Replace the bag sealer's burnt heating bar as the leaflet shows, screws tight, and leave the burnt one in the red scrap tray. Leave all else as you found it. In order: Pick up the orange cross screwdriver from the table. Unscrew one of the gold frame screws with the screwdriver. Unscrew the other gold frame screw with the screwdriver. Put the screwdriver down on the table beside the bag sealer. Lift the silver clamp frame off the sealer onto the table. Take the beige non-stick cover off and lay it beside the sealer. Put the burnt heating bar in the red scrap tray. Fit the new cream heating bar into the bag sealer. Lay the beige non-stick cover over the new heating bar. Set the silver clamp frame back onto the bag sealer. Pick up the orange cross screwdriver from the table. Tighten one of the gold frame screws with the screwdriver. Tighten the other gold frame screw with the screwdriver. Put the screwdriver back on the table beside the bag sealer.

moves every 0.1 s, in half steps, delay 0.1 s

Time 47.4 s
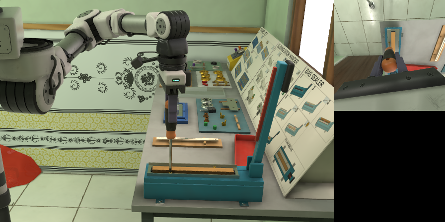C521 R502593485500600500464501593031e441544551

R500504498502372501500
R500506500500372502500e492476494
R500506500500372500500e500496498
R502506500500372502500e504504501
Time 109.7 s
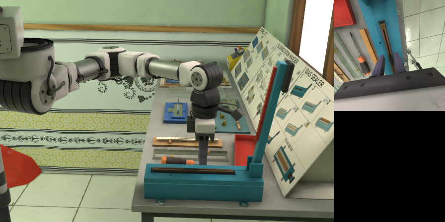C521 R524625490500600500497500400026e457574550

R500510500
R500520500
R500526500
R500526500
R500522500
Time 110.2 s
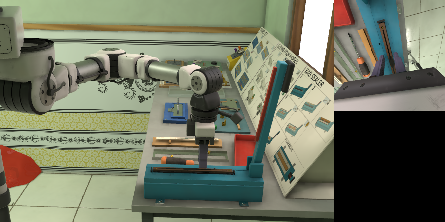C521 R524629490501600500497500400026e457576550

R500516500
R500510500
R500506500500498500495
R500504500
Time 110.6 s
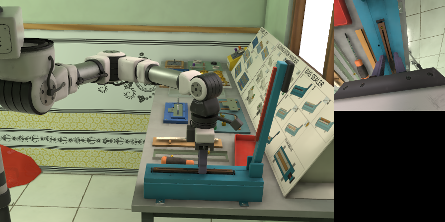C521 R524632490500600500497500400026e457578550

hold
hold
hold
R500500500500500500495
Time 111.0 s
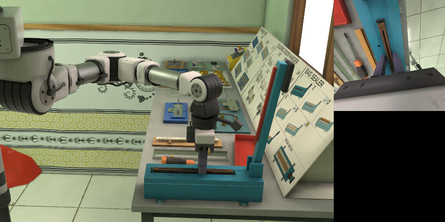C521 R524633490500600500498500400021e457578550

hold
R500500500500500500495
hold
hold
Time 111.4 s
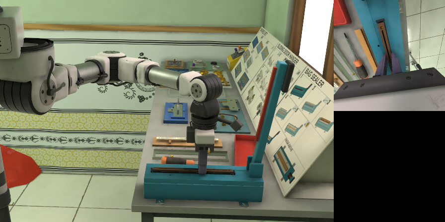C521 R524633490500600500497500400014e457578550

hold
R500500500500500502496
hold
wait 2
R500494500
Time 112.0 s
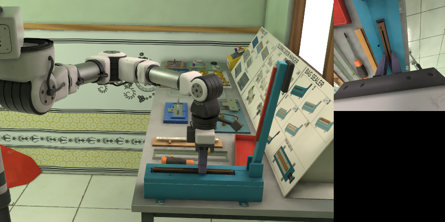C521 R524633490500600500497500400013e457578550

R500488500
R500480500
R501476504
R504476517500490500500
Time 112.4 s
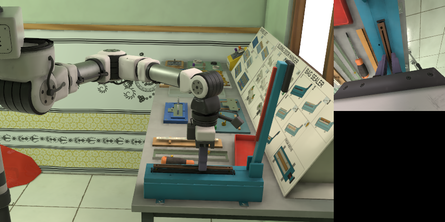C521 R524629490500600500497500400013e457576550

R509478537500476500500
R516480562500458500500
R523482585500444500500
R533490605500430500500e470502512
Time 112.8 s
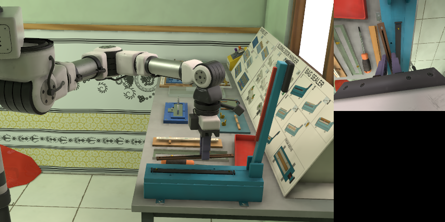C521 R527625502500600500524500403013e453573552

R541498615502422500500
R554502616502422500500
R567500609502426500500
R581500601502432500500
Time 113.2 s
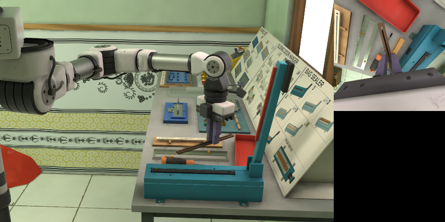C521 R537625525500600499570500429013e452573552

R592500594502436500500
R595502590502440500500
R593504584503442497500
R580512573503452497500
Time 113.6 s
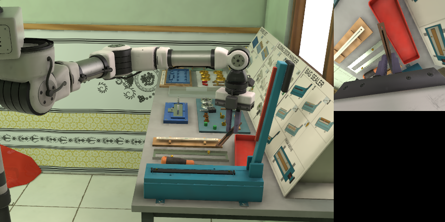C521 R555625543499600499594500465013e466572545

R564520556503462497500
R542528537502476500500
R525530518502486500500
R512522507
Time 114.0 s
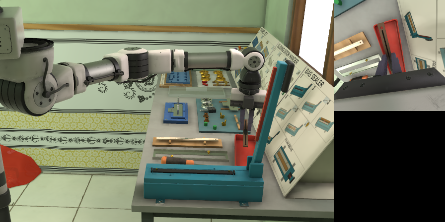C521 R565630552500600500599500485013e476573539

hold
hold
hold
hold
R499514488
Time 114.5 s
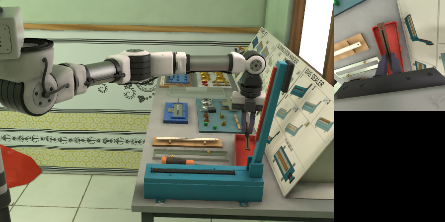C521 R565631552500600500599500485013e476574538

R501530479
R500550475
R501558481
R499560488
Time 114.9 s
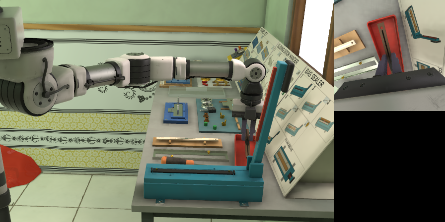C521 R565640548500600500599500485013e476578538

R501552496
R500538500
R500524500
R500512500
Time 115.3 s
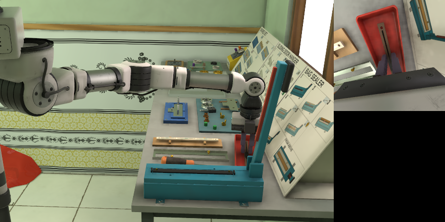C521 R565648547500600500599500485013e476582537

hold
hold
R500502500500498500511
R500500500
hold
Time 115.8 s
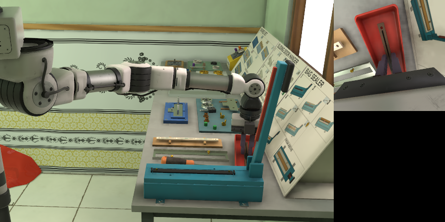C521 R565648547500600500599500486013e476582537

hold
hold
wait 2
R500488500
R500474500
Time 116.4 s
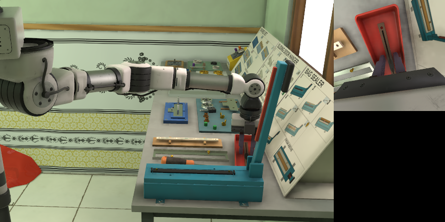C521 R565648547500600500599500486024e476582538

R500458500
R498450500500502500500
R489450505500508500500
R474458513500516500500
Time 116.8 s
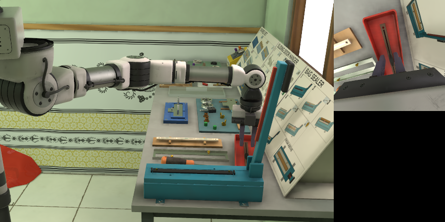C521 R565639548500600500599500484024e475577539

R458466521498534500500
R446472524498552500500
R435484529500572500500e436502539
R428492533500586500500
